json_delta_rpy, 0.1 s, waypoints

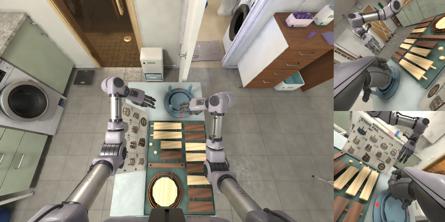R 469 -154 235, 1 3 -100, 20 98 3, 26, tips 32 83 87, 28 129 112, 5 120 123, -18 130 111, -26 35 102. L 531 155 229, 11 -12 -99, 21 97 -9, 26, tips 32 -83 87, 29 -131 110, 5 -116 124, -18 -123 115, -24 -25 73. Base. Head 0 69. Camera 216 0 917, 36 0 -93, 0 -100 0

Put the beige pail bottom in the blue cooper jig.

{"right": {"grip": 0.28, "thumb": {"thumb_x": -0.1, "thumb_y": 0.0, "thumb_z": 0.6}, "index": {"index_x": 0.0, "index_y": 3.0, "index_z": -2.0}, "middle": {"middle_x": 0.0, "middle_y": -1.3, "middle_z": 0.0}, "ring": {"ring_x": 0.1, "ring_y": 0.1, "ring_z": -0.1}, "little": {"little_x": 1.0, "little_y": -3.0, "little_z": -3.0}}, "left": {"position": {"x": 0.1, "y": 0.2, "z": 0.6}, "rotation": {"roll": 0.0, "pitch": 0.1, "yaw": 0.5}, "thumb": {"thumb_x": 0.0, "thumb_y": 0.1, "thumb_z": 0.1}, "index": {"index_x": 0.5, "index_y": -0.9, "index_z": -0.8}, "middle": {"middle_x": 0.0, "middle_y": 0.8, "middle_z": -0.6}, "ring": {"ring_x": 0.2, "ring_y": 0.0, "ring_z": 0.1}, "little": {"little_x": 0.0, "little_y": -1.0, "little_z": -3.0}}, "base": {"forward": -7.5, "left": -0.4, "turn_left": 0.2}, "head": {"pan": 0.5, "tilt": 0.0}}
